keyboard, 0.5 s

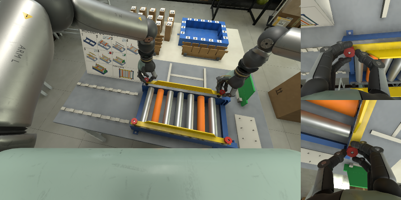R 406 550 367, 0 100 -1, -15 1 99, 24, tips 0 -18 145, 23 9 143, 0 23 148, -23 9 143. L -20 551 462, -1 100 0, 93 1 -36, 25, tips 0 19 144, 23 -5 143, 0 -24 147, -23 -4 142. Base. Head 0 60. Camera 680, 0 87 50, 100 0 0

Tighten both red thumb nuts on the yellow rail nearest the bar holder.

R> d1 e10 x15 L> r1 s1 e9 x16
